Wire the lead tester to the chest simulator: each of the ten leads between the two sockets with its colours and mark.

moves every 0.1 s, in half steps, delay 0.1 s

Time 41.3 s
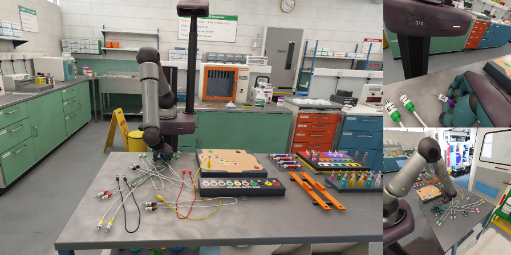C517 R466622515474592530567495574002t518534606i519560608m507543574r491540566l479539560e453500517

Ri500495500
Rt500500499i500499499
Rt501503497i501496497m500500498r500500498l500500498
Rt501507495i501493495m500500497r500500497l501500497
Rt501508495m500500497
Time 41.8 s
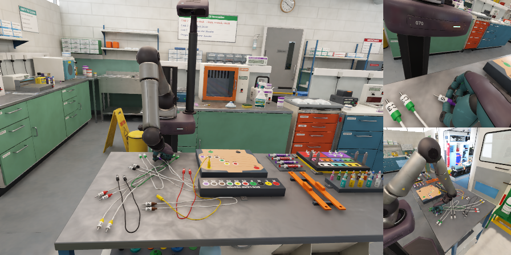C517 R466622515474592530567495574000t518536606i519557607m507543573r491540565l479539559e453500517

Rt501508496i501492497m500500497r500500497l501501497
Rm500500497r499500497
Rm500500497l500500498
Rm500500497r500500497l500500498
hold
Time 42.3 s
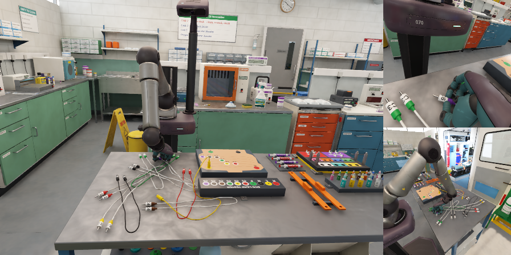C517 R466622515474592529567495574000t518536605i520557607m507543568r490540561l479540555e453500517

Rm500500497r500501497l500501498
hold
hold
Rm500501498r500501498l500501498
Rt502510495i501491494
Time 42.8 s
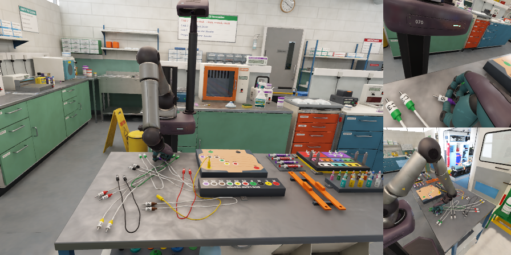C517 R466622515474592529567496574000t518536605i520557607m507544565r490541558l479540553e453500517

R498496500t502513493i502487492m500501498
R498486500r499501499
R500464500498500500500t502514492i503486492
R504442502494502500500t501511495i502490495
R512418502478508496500t501506498i501494497r500501499l500501499
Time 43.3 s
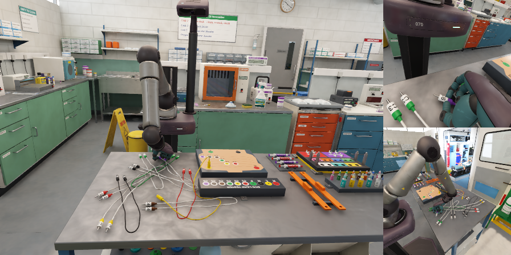C517 R466620514473592529567496574000t518536606i518557607m507545563r490542556l478541551e453498519

R522404504460516495500
R536406504444522493500t501506497
R548418503438530493500
R560436499438538495500
R566452495442546495500t501507497i502493496l500500501
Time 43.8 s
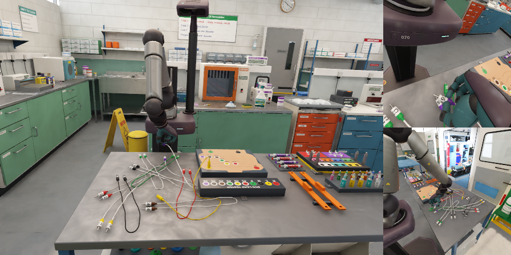C517 R472601514479598502576515563000t518536606i518557608m507545563r490543555l478542550e455478547

R566468493450554495500t501509496i502491495
R564480493456560493500t501510495i502490494
R560488493460564493500t501512494i501489493
R554492493462566490500t502513493i502487492
R548494495466566490500t502515492i503486491
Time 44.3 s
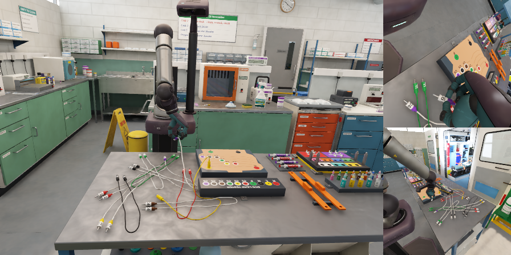C517 R487593511477594473594528518000t518536606i518557608m507545563r490543556l477542551e463470575

R544496495468564492500
R540498497470560494500
R538498496470556496500
R534498496472552498500
R532498496476548500500t502510494i502489493l501500500
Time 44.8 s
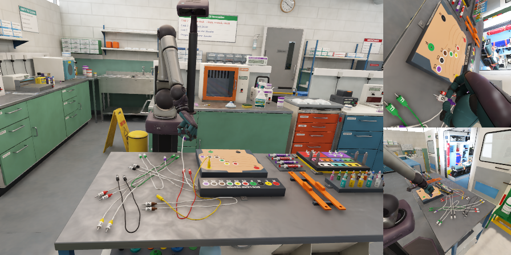C517 R497592510467587464591520465000t518536606i519557608m507545563r490543556l477542551e466470584

R530498498478544502500t501506497i501493496
R528498498478542502500
R526498496478542502500e507512400
R526500496480542504500
R530500494480542506500
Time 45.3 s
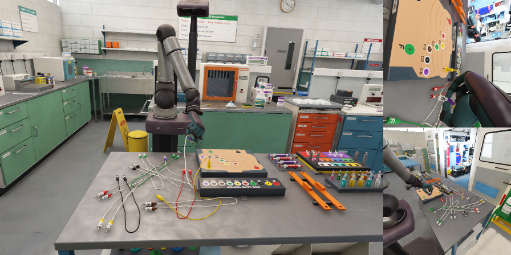C517 R504592509453580463573512433000t518536606i519557608m507545563r490543556l478542551e466471570

R532500496480544508500
R536502494478546510500t501508496i502492495
R536508494478548512500t501509495i502490494
R534520494480546514500t501511494i502489493
R526530494482540514500t502512493i502488492
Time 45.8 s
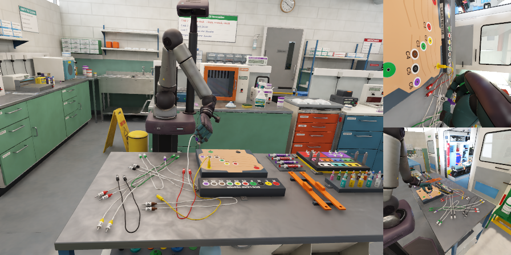C517 R511592507437572471545503411000t518536606i519557608m507545563r490543556l478542551e479479544

R516536496488528510500t501511494i501489493
R508538500492516506500t501506497i501493496
R502526500
hold
hold
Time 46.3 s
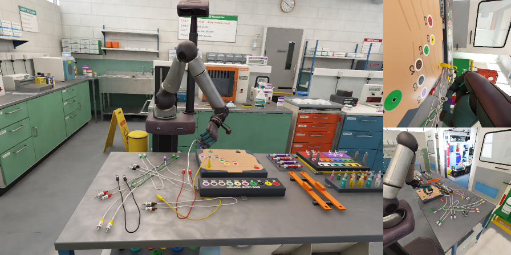C517 R515600507427565479525497403000t518536606i519557608m507545563r490543556l478542551e495492532

R498500502
hold
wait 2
R500504502498502512500
R502510500496502524500
R502514500494502532500
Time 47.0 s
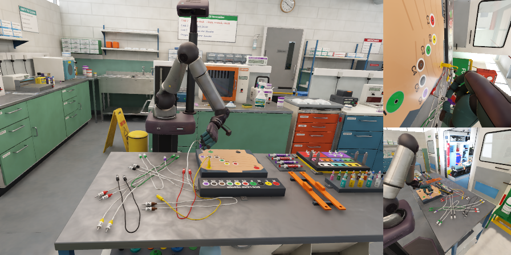C517 R515600507425562479525497403000t518536606i519557608m507545563r490543556l478542551e496493531

R502514500494502530500
R500512500496500520500
R500512500
R498510500500500502500
R498510502
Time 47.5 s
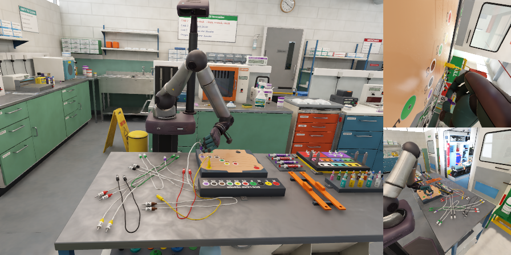C517 R515603506415548477525498403000t518536606i519557608m507545563r490543556l478542551e506501528

R498508502
R498506502
R498504502
Ri501492495
Rt501508496i501491494
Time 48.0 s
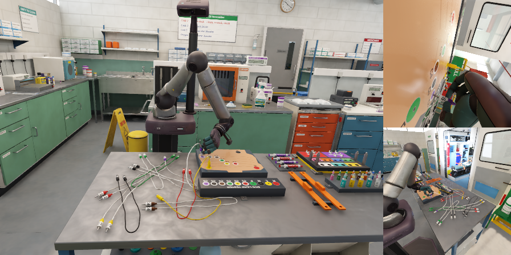C517 R515604506415548478525498403000t517536606i519557608m507545563r490543556l478542551e506502528

Rt502510495i502490493
Rt502512494i502488492
Rt503513493i503487491
Rt503514492i502486490
Rt503513493i499487491
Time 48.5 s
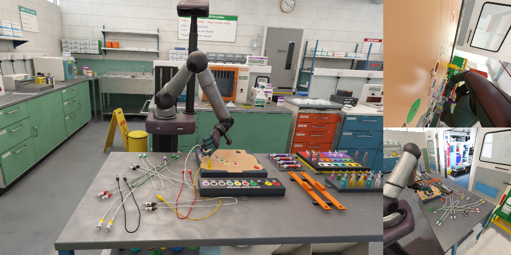C517 R515605506415548478525499403000t517536606i521556608m507545563r490543556l478542551e506502528

Rt502508497i501491495
Rt501506498i501494497
Ri501494496
hold
Rt501506497
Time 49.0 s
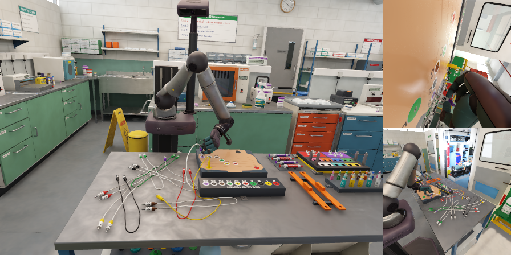C517 R515605506415549478525499403000t518536606i518557608m507545563r490543556l478542551e507502528

hold
hold
R496494502502500496500
R494486502508500488500
R492480500514500482500
R490480500518500478500
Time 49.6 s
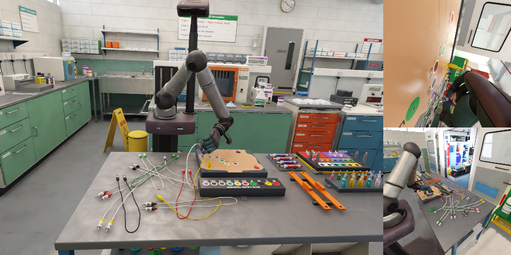C517 R515604506417551479525500403000t518536606i519557608m507545563r490543556l478542551e504501528

R488482500518500478500
R484486500514502480500
R486492500510502486500
hold
hold
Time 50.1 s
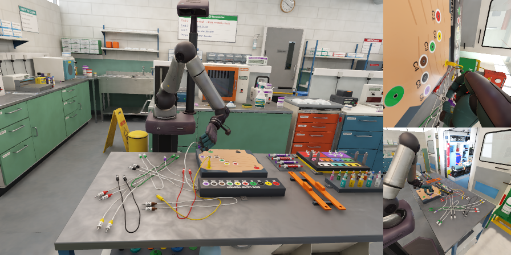C517 R513601506425565486525508403000t518536606i519557608m507545563r490543556l478542551e491491530

hold
R502504502496500512500
R506508502494498524500
R508512502494496532500
R506510502494496530500
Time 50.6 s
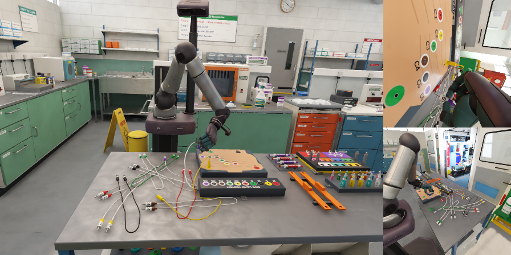C517 R513602506422561486524509403000t518536606i519557608m507545563r490543556l478542551e494494529

R504510502494498520500
R502510502
R498510502
R498510502
R498508502
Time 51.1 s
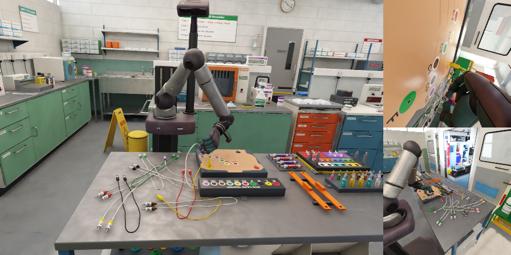C517 R514604506414549482525509403000t518536606i519557608m507545563r490543556l478542551e503500527

R498506502
hold
Rt501507497i501492496
R498502502t502508496i502491495
Rt502510495i502490494
Rt502511494i503488493
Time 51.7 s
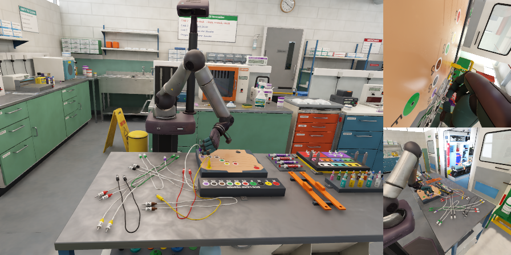C517 R514605506415549482525508403000t517536606i518557608m507545563r490543556l478542551e503501527

Rt502513493i503487491
Rt502514492i503486490
R498498502i503486491
R498496502
R500496504
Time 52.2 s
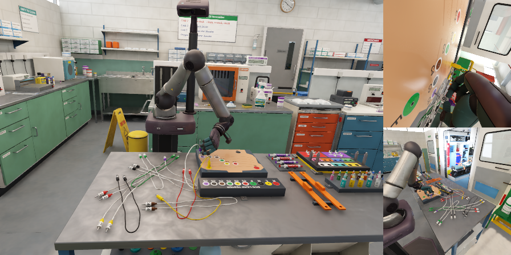C517 R514605506415549482525508403000t517536606i519557608m507545563r490543556l478542551e503501527

R500496506t502510495i502489493
R500500506t501505498i501493496
R500504504
R498506502
R498506502
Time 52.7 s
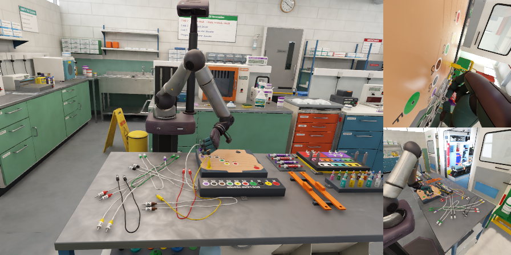C517 R515605506415549482525509404000t517536606i519557608m507545563r490543556l478542551e503501527

R498506502t502508497i501492495
Rt503509496i502491494
Rt503511495i502489493
Rt503512494i502488492
Rt504514493i503487491
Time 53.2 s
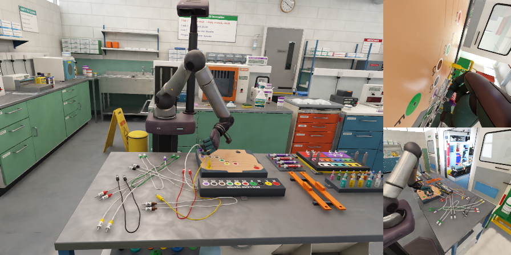C517 R515605506415549482525508403000t516536606i519557608m507545563r490543556l478542551e504501527

R498502502500500498500i502486490
R498494502500500492500
R496484502502500484500
R494480502502502476500t503512494i502488492
R494478504502502474500t502508497i501492495
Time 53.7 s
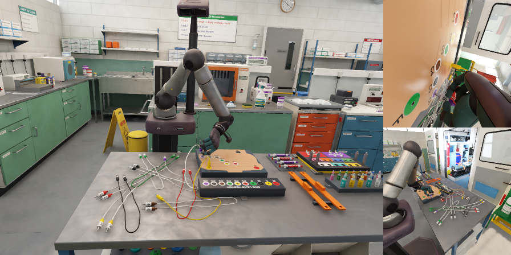C517 R515605506417553483525508404000t518536606i520556608m507545563r490543556l478542551e502499527

R494480504502502476500t501506497i501494496
R494482504502502480500
hold
hold
hold
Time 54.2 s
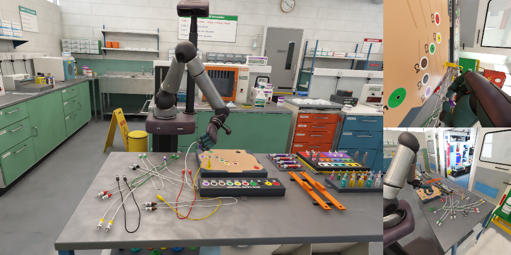C517 R514601507427566485525506403000t518536606i519557607m507545563r490543556l478542551e492491531

hold
hold
R498504500500498512500
R500508500498498526500
R504512500498498532500
R504512500498498532500
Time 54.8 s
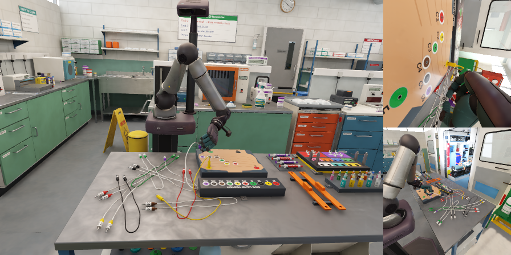C517 R514602506419557484525508403000t518536606i519557607m507545563r490543556l478542551e498496529

R502512500500498520500
R498512502500498510500
R496510502
R498508502
R498508502
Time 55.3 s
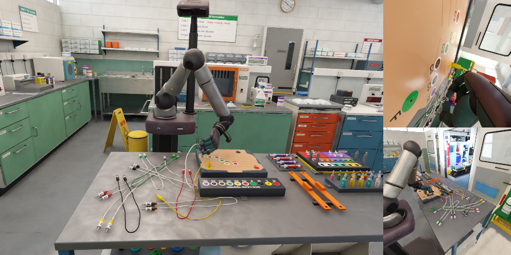C517 R514604506415549483525510404000t518536606i519557607m507545563r490543556l478542551e502500527

hold
R498504502
hold
hold
hold
R504500504
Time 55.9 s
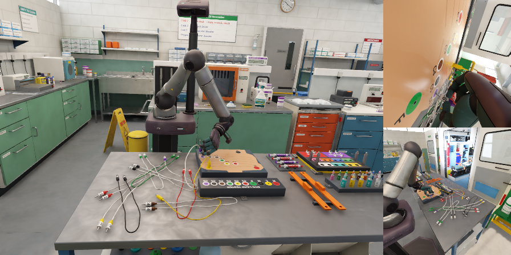C517 R514605506415549483525510404000t518536606i519557607m507545563r490543556l478542551e503501527

R508500506
R512500506
R510502506t501507497i501492495
R508502506t501509496i502490494
R502502504t501510495i502488493
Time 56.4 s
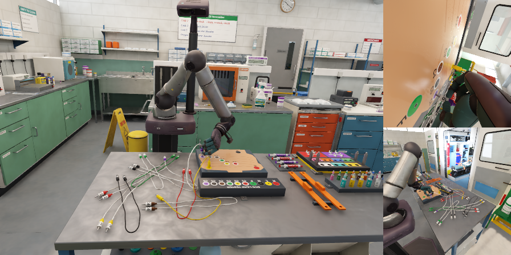C517 R516605507415549483525510404000t518536606i518557608m507545563r490543556l478542551e504501527

R500502504t502512494i503487492
Rt502513493i503485490
Rt502513493i501484488
hold
hold
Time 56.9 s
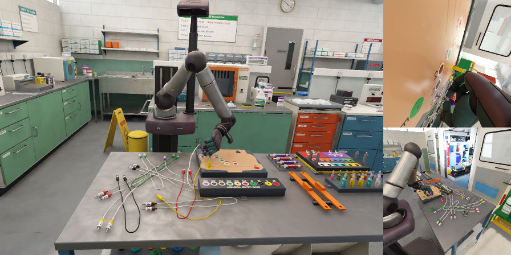C517 R517606507415549483525510404000t517537606i518557608m507545563r490543556l478542551e505502527

hold
hold
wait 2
Rt503519488i504479483l500499500
R498502504t504521486i505477481
R498506504t504522486
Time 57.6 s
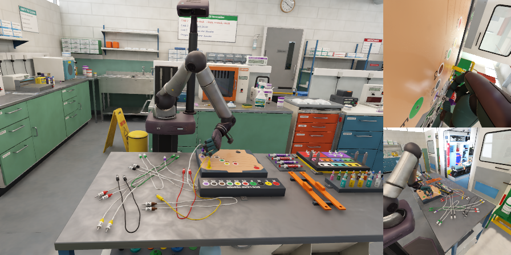C517 R517606507415549483525510404000t517537606i519558608m507545563r490543556l478542551e505502527

R498508506
R498512506502500496500i506477481
R496514506502500492500
R496516508504500490500
R498520508504500490500
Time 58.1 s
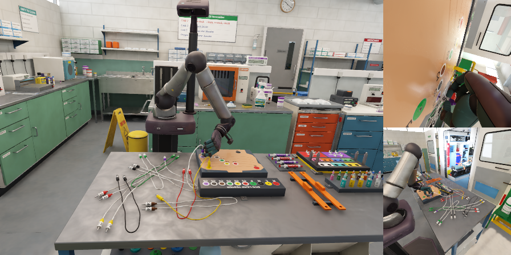C517 R517607507416552483525509404000t517537606i518558608m507545563r490543556l478542551e505502526

R498520506
R498518506
R498518506504500498500t504522484i505477482
hold
hold
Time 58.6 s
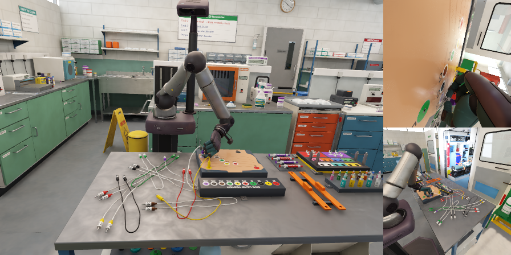C517 R517609507418555484525509404000t515538605i518558609m507545563r490543556l478542551e504503526

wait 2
R498506502t506519489i505479486
R498498500t505515492i504483489m500501499l501501499
R498494500t504510495i503487492
R498490500t503507497i502490494
Rt503506497i502492495
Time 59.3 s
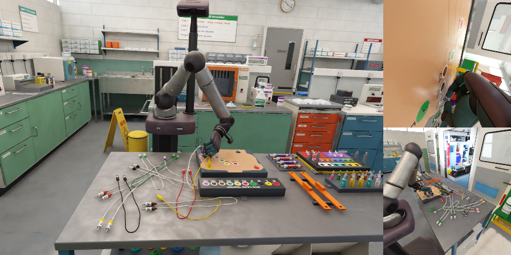C517 R517609507418555484525510404000t516537605i518558609m507546562r490543555l478542550e503502526

Rt501504498i501494496
Ri501494497l500499501
Rt500504498i501495497m500499501
Rt500503498r500500501
R498496502t500502499i501497498
R498494502t500501499i500499499m500501500r500500499
R502488502t500499500i500501500m500501499r500500499
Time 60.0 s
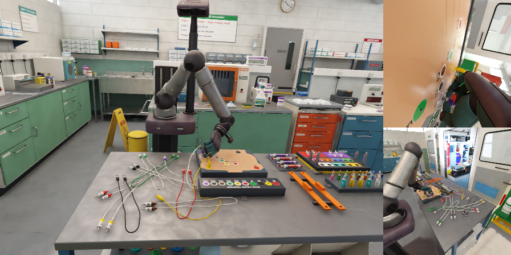C517 R517608507418555484525510404000t518536606i519558609m507545563r490543556l478542551e503501526

R514472504t499497500i499503500
R522456506500500496500t499495500i499505500
R508438502504498482500t500492502i499508499m500499505r500500503l500500501
R482432496506496466500t500495500i499505499m500498507r500499504l501498505e399420541
R452448491509494454500m500500507r500498507l501499504
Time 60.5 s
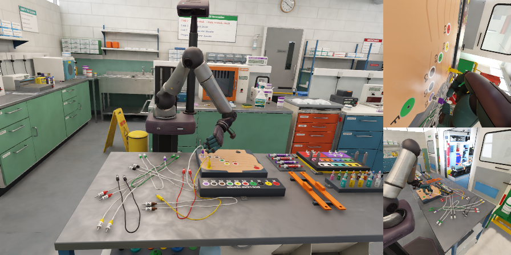C517 R520601507420558485526510404008t517531606i518563608m507545563r490543556l478541551e499496529

R438474489511494448500m500500506r500499504l501497504
R436492489513494450500m500499505l501499504
R440500489513492452500m500499504r500500502l500499504
R446502491513492456500
R450502493511492458500r500500502
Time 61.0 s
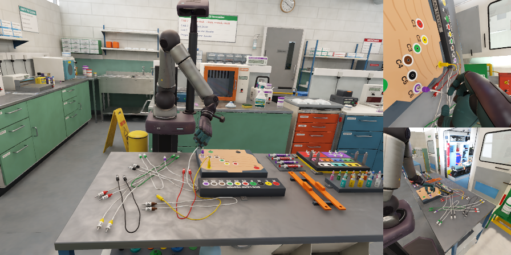C517 R509596504447584488534508406011t517528606i517566608m507544573r490541562l479539558e471479544

R454500493511490460500r500500502
R456500493514490462500
R456502493514488464500r500499501
R456502493514484464500r500499501
R452504493516480464500
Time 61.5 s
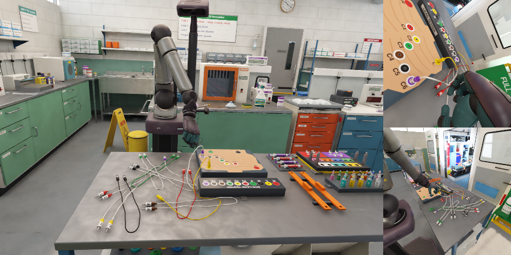C517 R500597502475597495543507410011t517528606i517566608m507544574r490541565l478539559e461472563

R450502491518478464500e488500506
R448504489518474464500e484506480
R446504489520468464500
R442506487522462466500
R438506487524454468500
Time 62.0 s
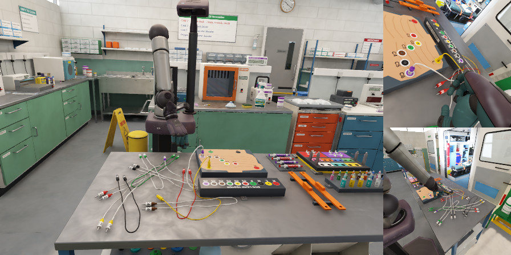C517 R491598499502600507560504420011t517528606i517566608m507544574r490540566l478539559e457472563

R436508487524446472500
R436510485524438476500
R438510485524434480500
R440510487522430486500
R444510489520428490500
